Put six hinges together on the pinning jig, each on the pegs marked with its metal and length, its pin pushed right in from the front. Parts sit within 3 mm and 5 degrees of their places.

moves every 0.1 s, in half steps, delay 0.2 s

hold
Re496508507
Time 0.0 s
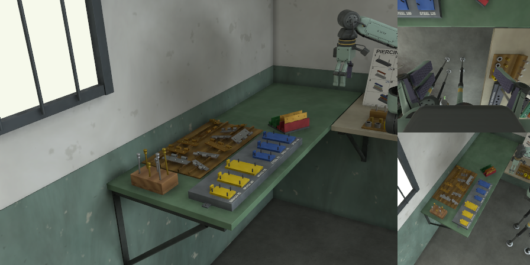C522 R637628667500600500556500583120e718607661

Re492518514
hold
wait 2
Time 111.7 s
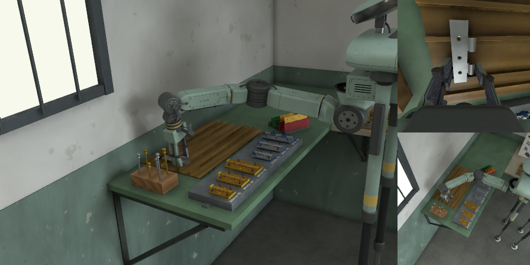C522 R470685632510598515556482581045e548630654

hold
hold
hold
hold
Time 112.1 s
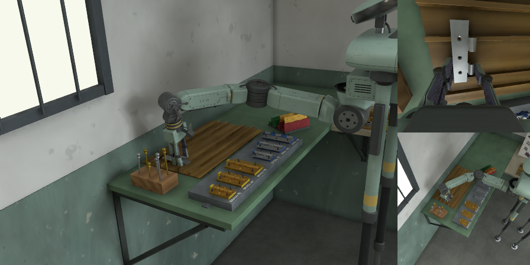C522 R470685632510598515556482581044e548630654

R500498500500500500490
hold
hold
hold
hold
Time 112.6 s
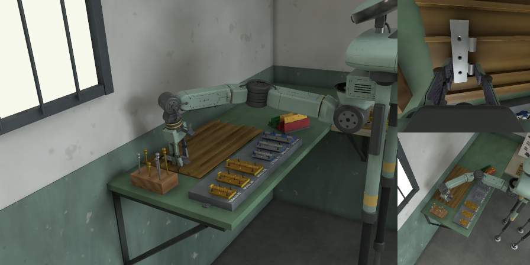C522 R470685632510598515556482581044e548630654

R500488500
R502474501
R506454502499504502500
R517446506501514504500
R546456520500542508500
R578478533499570512500
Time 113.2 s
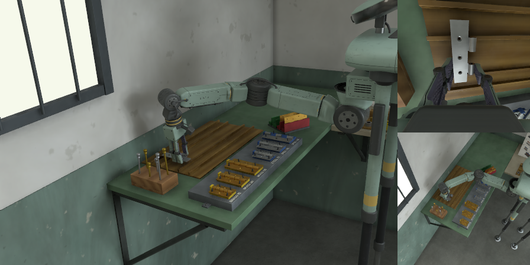C522 R470680632509598515557483581044e549628654

R604492546496592515500
R612496548496600515500
R615496549495606513500
R619496550493608513500
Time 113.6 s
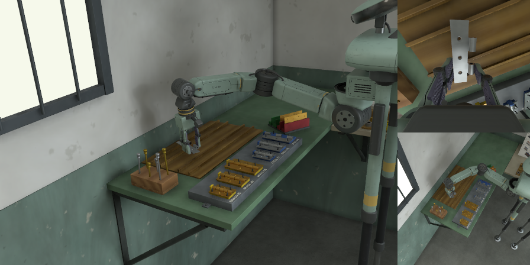C522 R484674638506599511586489550044e561623671

R619496550491606510500
R619496550492608508500
R617496549490608506500
R615496549489606503500
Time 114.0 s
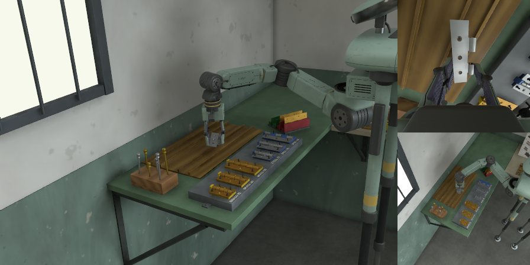C522 R507674648501600504598500479044e584621691

R619496550487608503500
R619496550485608500500
R619496550486608498500
R615496549484606498500
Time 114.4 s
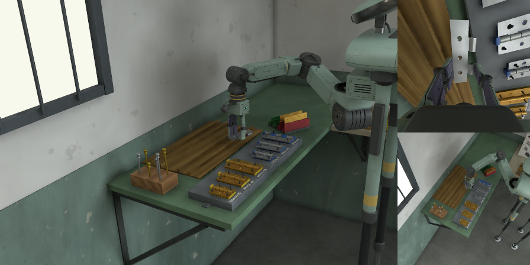C522 R534673659496600496549499413044e621617702

R617498549483606495500
R612498548483598495500
R593506539485582494500
R565512527489560495500
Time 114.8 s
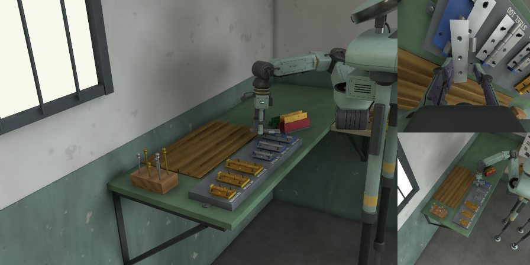C522 R555672667492599490487489401044e646616701

R535514515493534494500
R513510507
hold
hold
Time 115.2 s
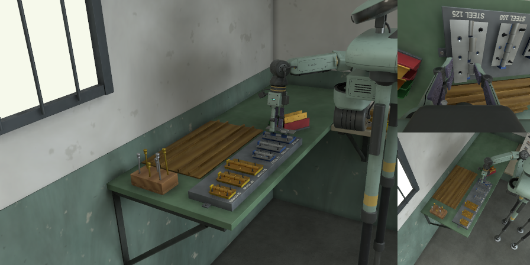C522 R570674673490598486444483419044e665616694

hold
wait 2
R501504498
R501508498
R501514498
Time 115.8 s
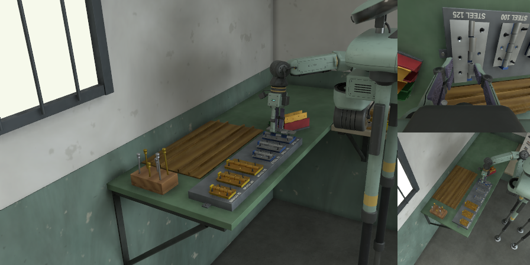C522 R570675674490599486444483419044e665616694

R500516500
R500516500
R500514500498500501500
R500510500
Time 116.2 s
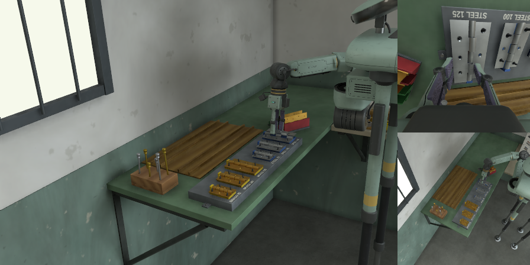C522 R570677673490599486444483419044e665617695

hold
hold
R500502500501500498510
R500502500501500498506
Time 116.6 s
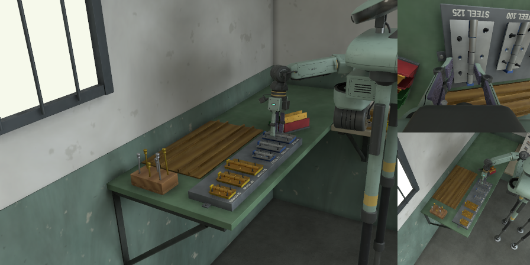C522 R570680673490598485445481419044e666618695

hold
hold
hold
hold
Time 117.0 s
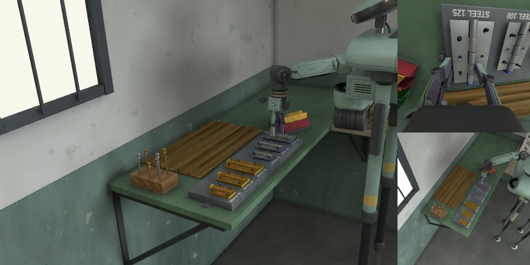C522 R570680673490598485444482419050e665618695

R500490500
R500474500
R500444500
R500426500
R498434499
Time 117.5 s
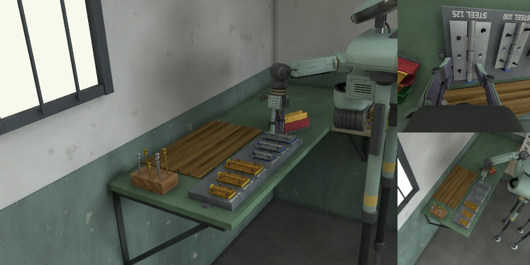C522 R570676673490598485444482419050e665617695

R500458500500500500500
R500482500
hold
hold
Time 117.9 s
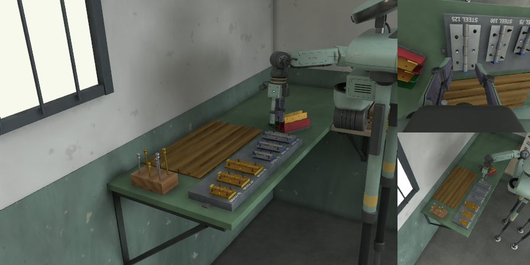C522 R570664673490598485444482419050e665612693

hold
R499500498
R495498495499500504500
R484496490496498509500
R473494483490496514500e499504502
